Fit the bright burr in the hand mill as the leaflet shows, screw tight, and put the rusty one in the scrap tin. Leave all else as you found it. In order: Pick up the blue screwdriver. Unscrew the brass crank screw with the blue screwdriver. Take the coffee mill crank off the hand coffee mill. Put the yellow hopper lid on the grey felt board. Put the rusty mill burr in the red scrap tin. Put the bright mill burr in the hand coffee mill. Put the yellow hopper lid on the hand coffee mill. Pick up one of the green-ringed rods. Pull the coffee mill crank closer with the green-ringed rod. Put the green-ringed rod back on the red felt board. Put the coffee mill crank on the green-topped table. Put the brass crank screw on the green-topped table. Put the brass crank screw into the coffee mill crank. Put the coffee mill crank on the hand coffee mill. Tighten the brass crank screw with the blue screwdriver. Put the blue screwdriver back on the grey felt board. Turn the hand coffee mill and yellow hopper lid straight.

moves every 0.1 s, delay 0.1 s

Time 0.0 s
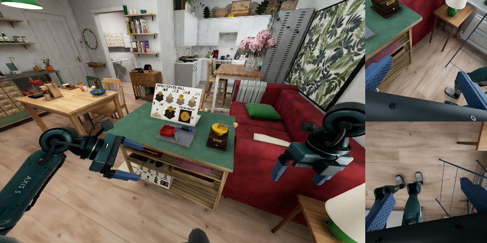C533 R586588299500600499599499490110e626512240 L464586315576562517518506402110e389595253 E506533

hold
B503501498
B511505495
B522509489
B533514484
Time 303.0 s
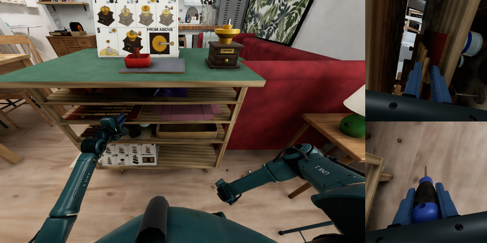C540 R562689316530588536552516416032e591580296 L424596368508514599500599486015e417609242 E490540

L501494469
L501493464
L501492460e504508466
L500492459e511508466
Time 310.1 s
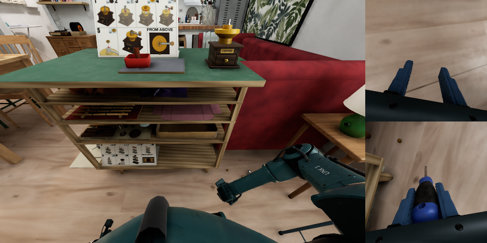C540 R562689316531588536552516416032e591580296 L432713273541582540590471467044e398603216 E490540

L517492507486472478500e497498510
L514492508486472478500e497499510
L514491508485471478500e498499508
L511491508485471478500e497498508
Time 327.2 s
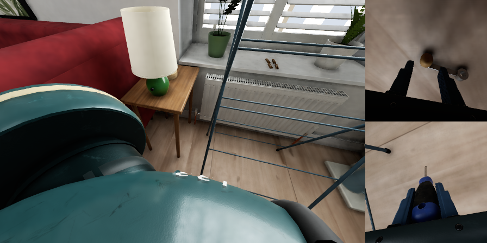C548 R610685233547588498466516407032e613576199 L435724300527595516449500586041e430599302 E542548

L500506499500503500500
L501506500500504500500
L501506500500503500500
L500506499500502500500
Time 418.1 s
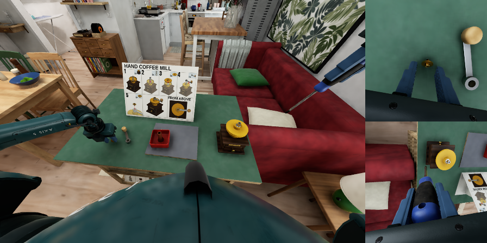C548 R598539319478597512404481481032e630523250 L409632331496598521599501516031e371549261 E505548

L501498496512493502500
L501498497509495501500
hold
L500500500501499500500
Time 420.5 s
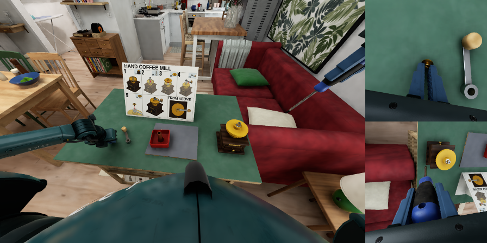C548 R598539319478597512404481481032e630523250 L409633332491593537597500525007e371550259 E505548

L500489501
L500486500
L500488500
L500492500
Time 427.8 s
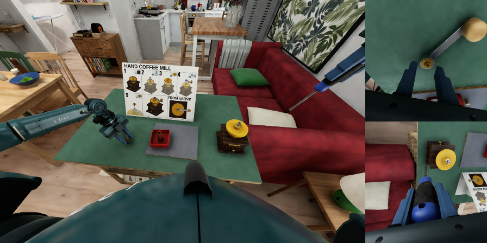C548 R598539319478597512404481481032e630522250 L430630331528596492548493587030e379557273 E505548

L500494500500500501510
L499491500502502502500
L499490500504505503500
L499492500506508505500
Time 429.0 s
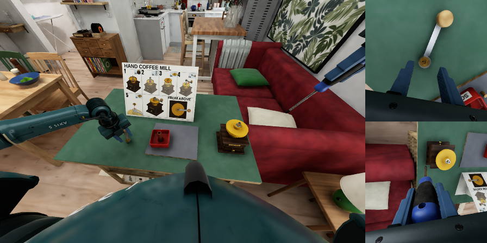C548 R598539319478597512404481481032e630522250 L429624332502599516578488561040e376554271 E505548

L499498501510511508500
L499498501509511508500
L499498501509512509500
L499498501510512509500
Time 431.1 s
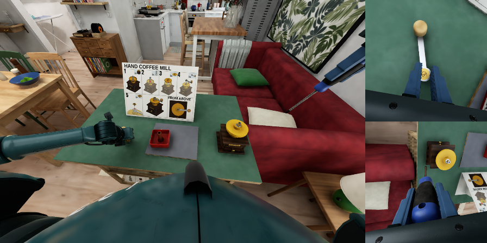C548 R598539319478597512404481481032e630522250 L429628334488587549597500524015e376557269 E505548

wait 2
L500501500
L500502500
L500503500
L500503500
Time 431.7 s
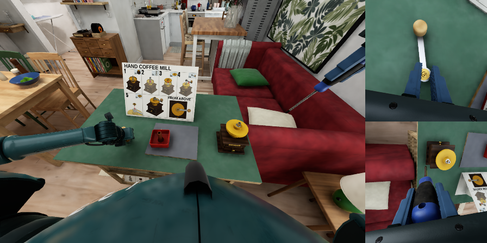C548 R598539319478597512404481481032e630522250 L429629334488587549597500524015e376557269 E505548

L500503500
L500500500
hold
hold
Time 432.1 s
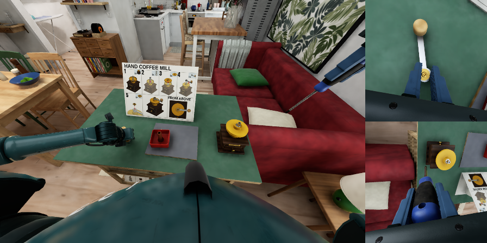C548 R598539319478597512404481481032e630523250 L429629334488587549597500524015e376557269 E505548

hold
hold
hold
L499500499
L499499499500500500494
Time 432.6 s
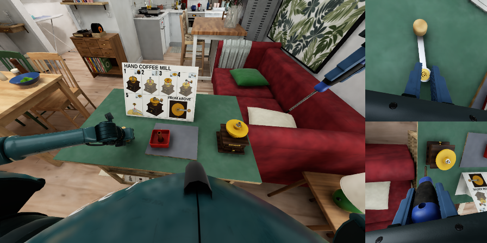C548 R598539319478597512404481481032e630522250 L429629334488587549597500524015e376557269 E505548

hold
hold
hold
L500500500500500500511
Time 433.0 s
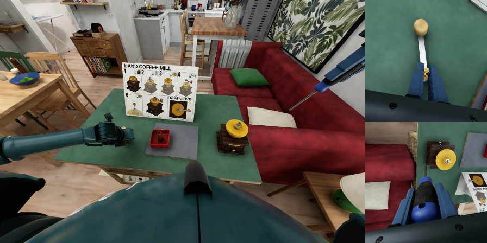C548 R598539319478597512404481481032e630522250 L428629334488587548597500524009e376557268 E505548

hold
hold
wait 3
L500500500500500500489
hold
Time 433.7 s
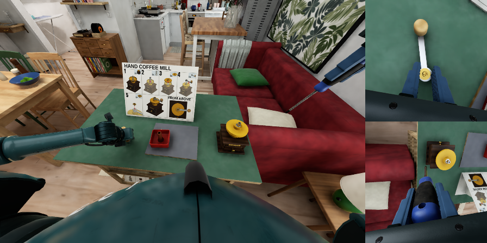C548 R598539319478597512404481481032e630522250 L428629334488587548597500524020e376557268 E505548

hold
hold
hold
L501500501
hold
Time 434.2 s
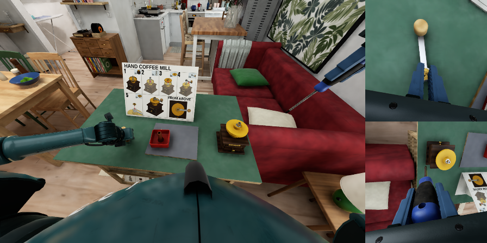C548 R598539319478597512404481481032e630522250 L428629334488587548597500524008e376557269 E505548

L501500500
L500500500500500500515
hold
hold
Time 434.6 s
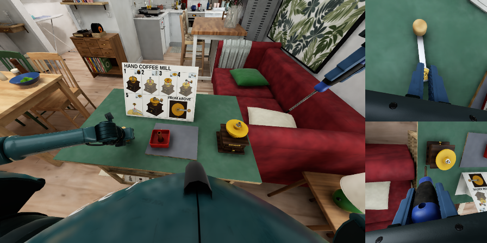C548 R598539319478597512404481481032e630522250 L429629334488587548597500524018e376557269 E505548

hold
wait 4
L500500500500500500517
hold
hold
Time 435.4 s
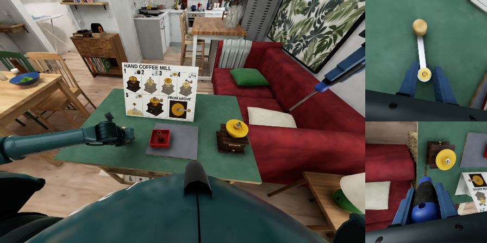C548 R598539319478597512404481481032e630522250 L429629334488587548597500524034e376557269 E505548

hold
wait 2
L500502499
L500503499
L500506498
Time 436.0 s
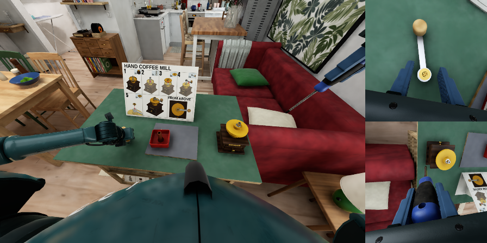C548 R598539319478597512404481481032e630522250 L429630334488587548597500524040e376557269 E505548

L500509497
L500509497
L500507498
L501504499
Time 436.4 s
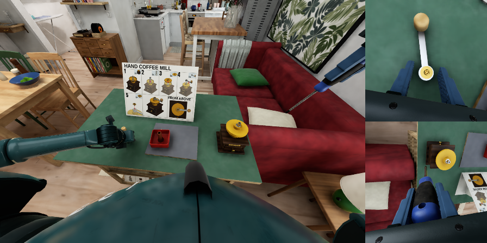C548 R598539319478597512404481481032e630522250 L429633333488587549597500524040e377559268 E505548

L501502499
hold
hold
L500500500500500500460
hold
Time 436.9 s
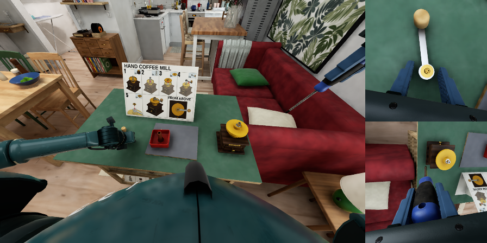C548 R598539319478597512404481481032e630522250 L429634333488587548597500524040e377559269 E505548

hold
hold
hold
hold
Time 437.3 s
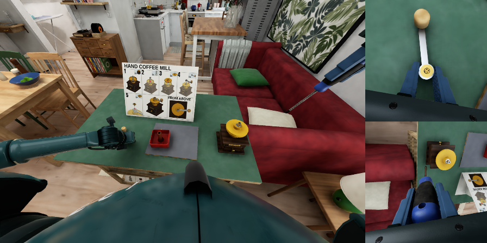C548 R598539319478597512404481481032e630522250 L429634333488587548597500524022e377559269 E505548

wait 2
L500496500
L500491500
L499483500
L499476500
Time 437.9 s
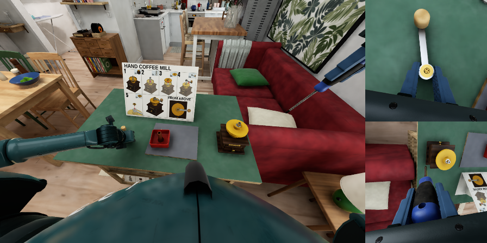C548 R598539319478597512404481481032e630522250 L429630333488587548597500524022e376557268 E505548

L499470501
L500469500
L502469500500501500500
L505470500500502500500
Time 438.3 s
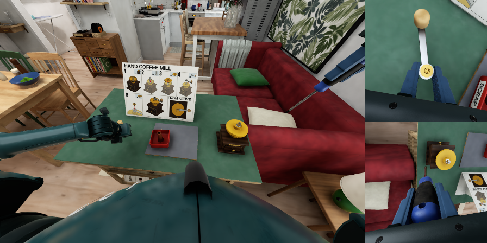C548 R598539319478597512404481481032e630522250 L429617333488587548597500524022e374553267 E505548

L512474501500505500500
L520481501500509500500
L531487501501514500500
L538491501501517499500e509504516
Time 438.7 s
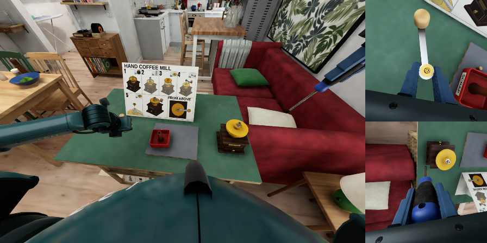C548 R598539319478597512404481481032e630522250 L437609333494587550599500511022e375552270 E505548

L541492501501519499500e512503519
L542492501501519499500e512504519
L543493500501519499500e514506520
L542493500501519499500e515505520
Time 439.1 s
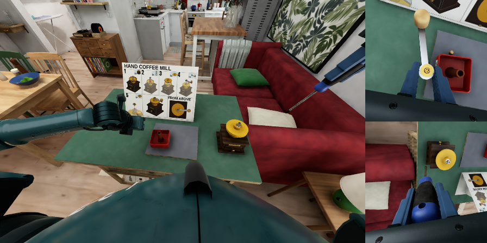C548 R598539319478597512404481481032e630522250 L455605334509586550599499484022e381554278 E505548

L542493500501519499500
L542493500501519499500
L542493499501519499500
L542492499501519499500
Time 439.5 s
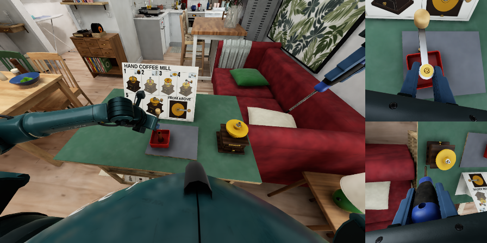C548 R598539319478597512404481481032e630522250 L473603334524586546590498457022e388556287 E505548

L542492499501519499500
L541492500501519499500
L541492500501519499500e524498520
L541493499501519499500e526497520
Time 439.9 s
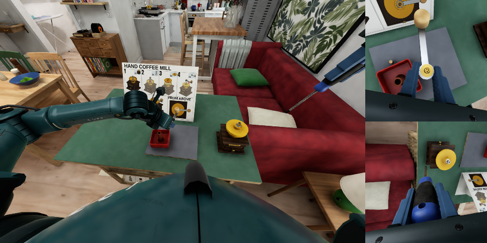C548 R598539319478597512404481481032e630522250 L491600334536585538575498434022e398557295 E505548

L542493498501519499500e526497519
L541493498501518499500
L541492498501518499500
L540492498501519499500
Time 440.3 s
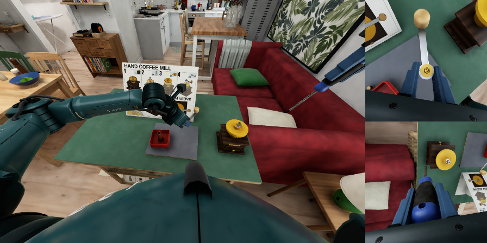C548 R598539319478597512404481481032e630522250 L508597333546584528554498416022e410556303 E505548

L540492499501519499500
L540493499501519499500
L541493498501519499500
L541492498501519499500
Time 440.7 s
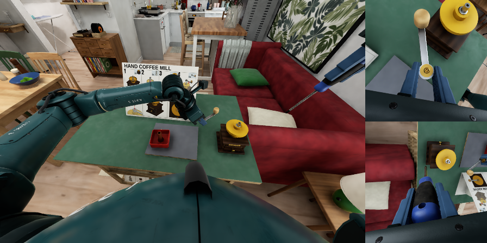C548 R598539319478597512404481481032e630522250 L526594333553584514528499404022e424555309 E505548

L540492498501518499500
L539493498501518499500
L539494498501518499500
L539495498501518499500
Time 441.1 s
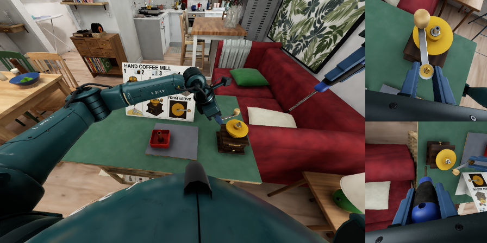C548 R598539319478597512404481481032e630522250 L543591332555583500501499400022e440554312 E505548

L537496498501518499500
L535497498501517498500
L529501498501514499500
L522505499501510499500
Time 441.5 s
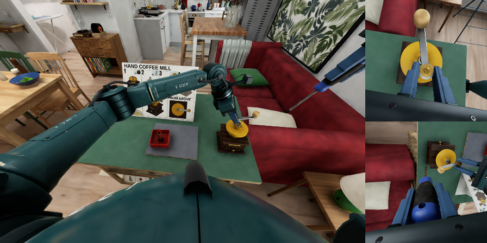C548 R598539319478597512404481481032e630522250 L557591331554583487477500403022e458553311 E505548

L512506500500506499500
L505506500
L501504500
hold
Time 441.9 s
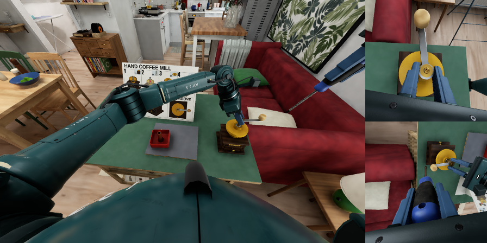C548 R598539319478597512404481481032e630522250 L561593331554582484472500404022e462553309 E505548

hold
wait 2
L500501501501500500500
L500502501
L500503500
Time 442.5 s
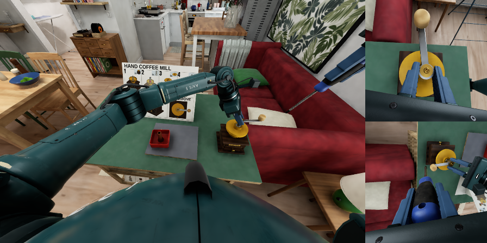C548 R598539319478597512404481481032e630522250 L560594331554583485472501404022e462554309 E505548

L500504499
L500505500
L500504500
hold
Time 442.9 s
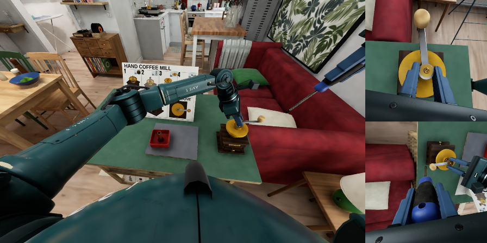C548 R598539319478597512404481481032e630522250 L560595331554583485472501404022e462555309 E505548

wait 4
L500501500
L500502500
L500504500
L500504500
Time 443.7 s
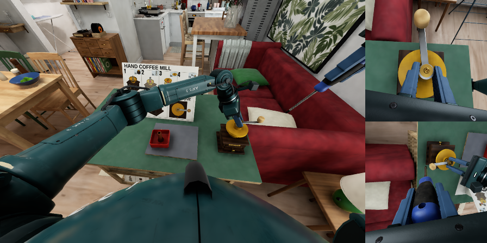C548 R598539319478597512404481481032e630522250 L561596331554583485472501404022e462555309 E505548

L500504500
L500504500
L500504500
hold
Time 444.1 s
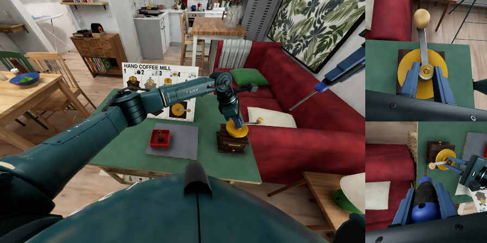C548 R598539319478597512404481481032e630522250 L561598331554583485472501404022e462556309 E505548

L499500500
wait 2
L500500500499500501517
hold
L500500500500500500500
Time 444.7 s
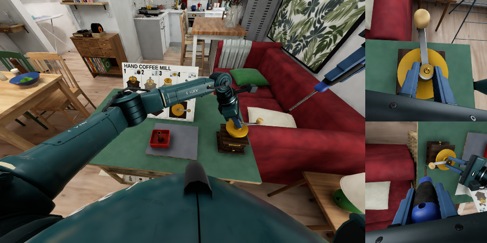C548 R598539319478597512404481481032e630522250 L561598331553583484472500404029e463556309 E505548

hold
hold
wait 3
L500495500
L500489500
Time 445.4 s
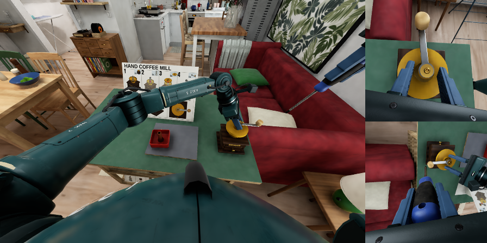C548 R598539319478597512404481481032e630522250 L561598331554583484472500404039e463556309 E505548

L500480500
L499474500
L494473497500498500500
L489478494500495501500
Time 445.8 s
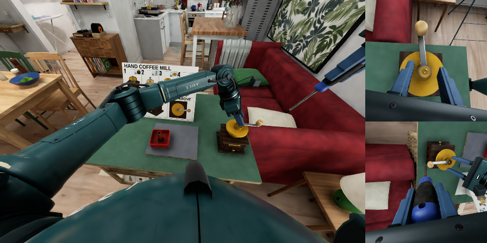C548 R598539319478597512404481481032e630522250 L560589331554583485472500404039e461551310 E505548

R497500501500498499500 L479486490500491501500
R493502502500495499500 L471494486500487502500
R486504503500491498500 L465500483499484502500
R481505505501487497500 L463502482499483502500
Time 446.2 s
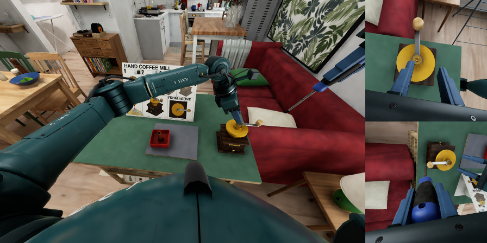C548 R596540320478597511405481476032e630522252 L551584326554584493487500401039e446549313 E505548

R478506506501484496500 L463503482499483502500
R476506507501483496500 L463503482499483502500
R475507507501482496500 L462503481499483502500
R475507507501482496500 L462503481500483502500
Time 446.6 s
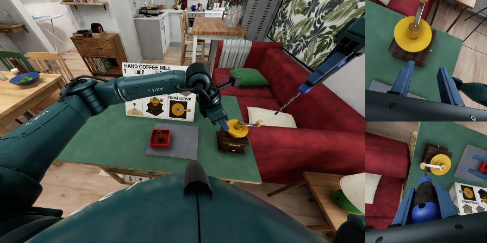C548 R587543322482598508412487455032e627521258 L535585319552585506513499401039e430549311 E505548

R475507507501482495500 L464503482500484502500
R475507507501482495500 L467502484499485502500
R475507508501482496500 L475502488499489502500
R475507508501483496500 L483502493499493502500
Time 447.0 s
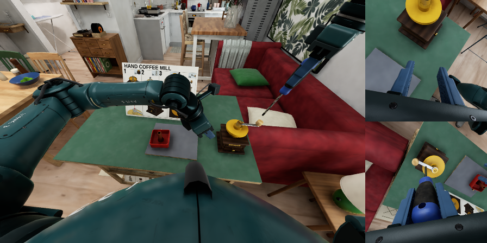C548 R576546325487599505426493433032e622520267 L520586311548586518535500406039e419549309 E505548

R476507507501483496500e487494517 L492501496500496501500
R476507507501482496500
R477506507501483496500
R480505507501485496500
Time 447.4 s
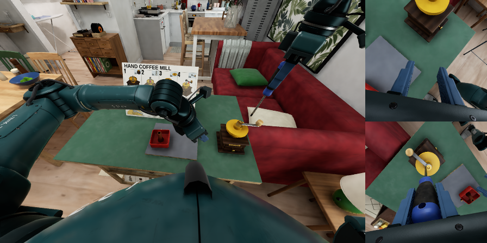C548 R566549329492600503446498416032e616518274 L517586310546586520540500408039e418549308 E505548

R485504505501489497500
R490503502500490499500
R496502501500476500500 L500500500
R499501500501458500500
